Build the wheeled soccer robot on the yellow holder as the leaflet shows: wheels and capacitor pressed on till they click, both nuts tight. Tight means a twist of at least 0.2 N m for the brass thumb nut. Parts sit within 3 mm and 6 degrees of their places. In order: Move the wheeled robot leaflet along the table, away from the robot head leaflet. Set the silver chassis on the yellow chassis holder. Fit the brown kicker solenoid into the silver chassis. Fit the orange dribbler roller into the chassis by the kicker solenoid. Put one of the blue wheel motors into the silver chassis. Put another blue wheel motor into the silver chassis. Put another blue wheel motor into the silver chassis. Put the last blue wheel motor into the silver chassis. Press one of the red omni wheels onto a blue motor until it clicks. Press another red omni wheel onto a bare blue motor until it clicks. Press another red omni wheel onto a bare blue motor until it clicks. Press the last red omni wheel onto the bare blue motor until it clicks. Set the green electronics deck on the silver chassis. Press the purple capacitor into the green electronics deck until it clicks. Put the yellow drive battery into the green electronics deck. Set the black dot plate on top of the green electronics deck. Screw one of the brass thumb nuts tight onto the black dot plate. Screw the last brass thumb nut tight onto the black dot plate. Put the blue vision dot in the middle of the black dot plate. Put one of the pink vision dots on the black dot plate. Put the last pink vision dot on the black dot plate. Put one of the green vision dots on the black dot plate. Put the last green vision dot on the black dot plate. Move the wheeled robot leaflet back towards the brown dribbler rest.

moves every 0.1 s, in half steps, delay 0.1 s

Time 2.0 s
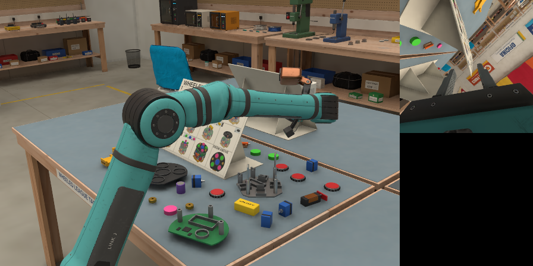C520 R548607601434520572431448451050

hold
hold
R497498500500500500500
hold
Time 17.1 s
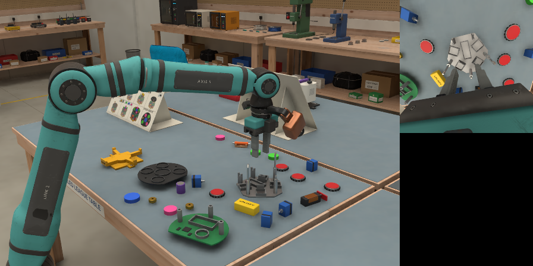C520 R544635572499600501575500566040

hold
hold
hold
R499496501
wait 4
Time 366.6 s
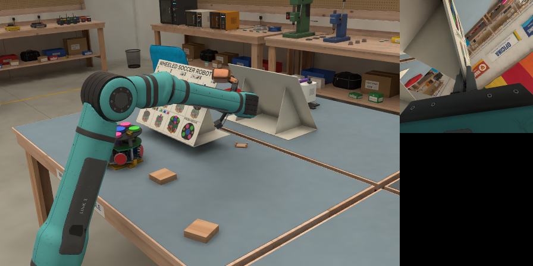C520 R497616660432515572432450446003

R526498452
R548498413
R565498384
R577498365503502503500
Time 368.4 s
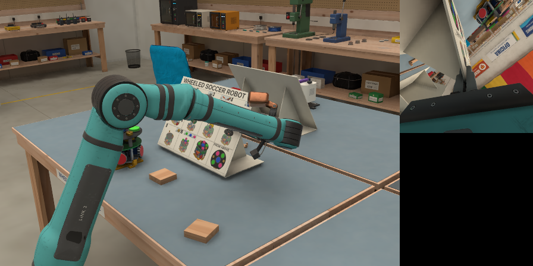C520 R524626611432515572432450446003

R496496501
hold
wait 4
R499500499501502501500
R499506499
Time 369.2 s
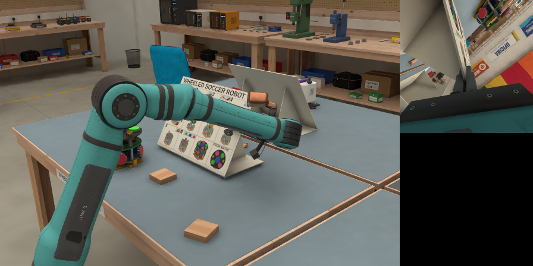C520 R524626611432515572432450446003

R497508500
R497510500
R497508500
R499506499
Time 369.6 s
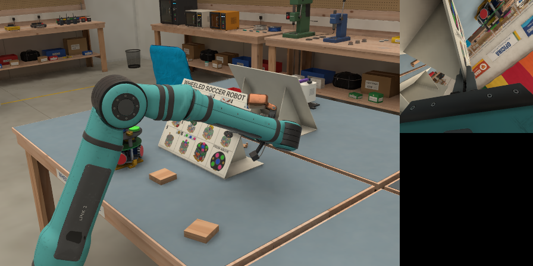C520 R524628611433515573431450447003

hold
R497496500
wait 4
R499496499
R500498500500500500540
R500498500499500499540
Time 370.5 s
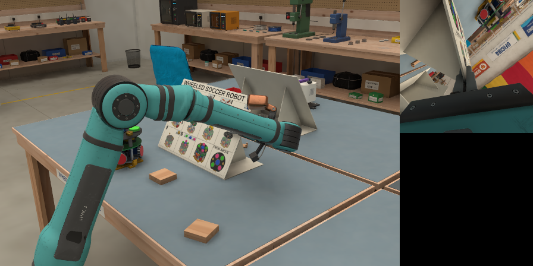C520 R524628611433515573432450447003

R499498499499500499533
hold
R499498499
R509496489
R521492476
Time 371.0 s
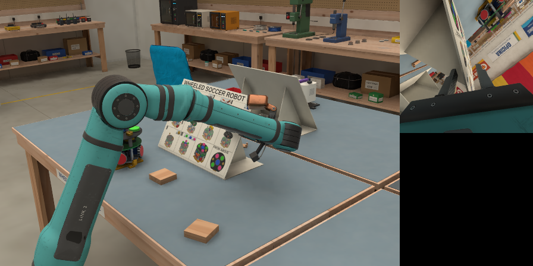C520 R524628611433516573431450447044

R542488454
R557482438
R561472434
R554462440
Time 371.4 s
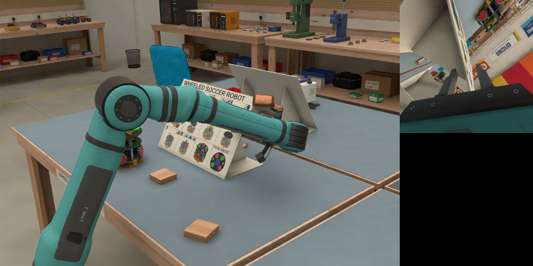C520 R529627605433516573431450448044

R539458454
R527464467
R517476480
hold
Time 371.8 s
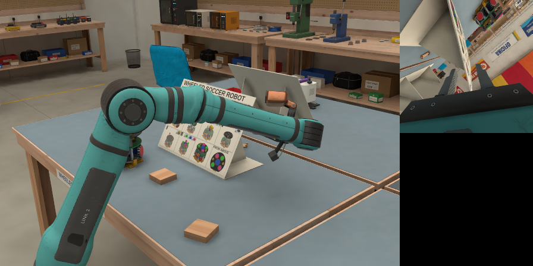C520 R537621597433516573431450447044

hold
hold
R497498500500500500540
R497498500500500500540
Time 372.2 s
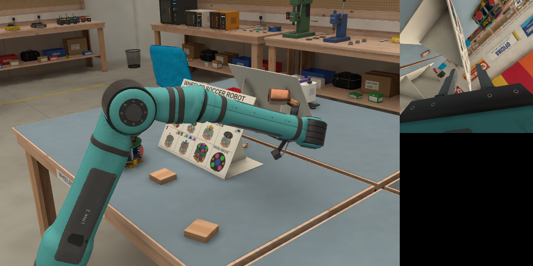C520 R539620595433516573431450447044

R497498500500500500540
R496498501500500500534
hold
hold
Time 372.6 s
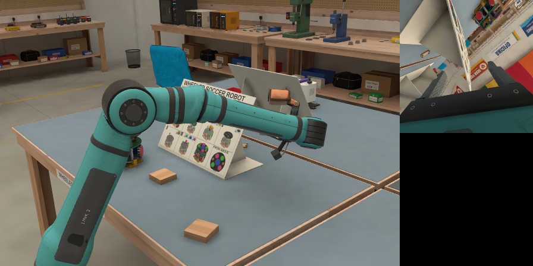C520 R539620595433516573431450447107

R499496501
hold
hold
R497498500
hold
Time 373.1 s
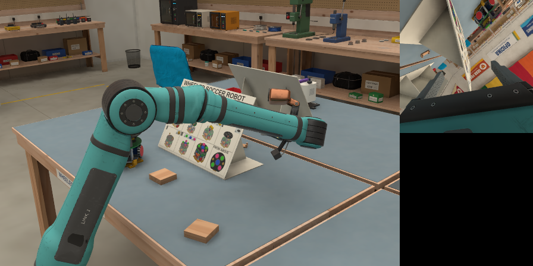C520 R539620595433515573431450447110

hold
hold
hold
hold
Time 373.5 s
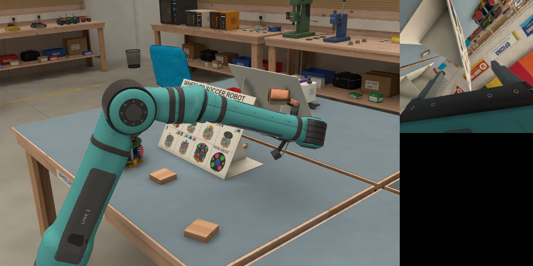C520 R539620595433515573431450447110

hold
hold
hold
hold
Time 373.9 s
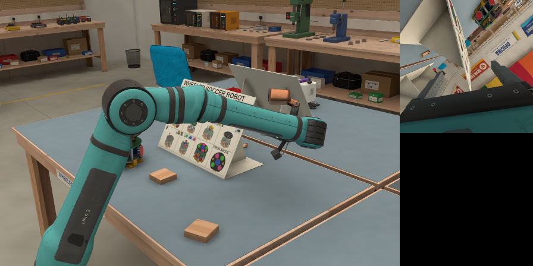C520 R539620595433515573431450447110

done
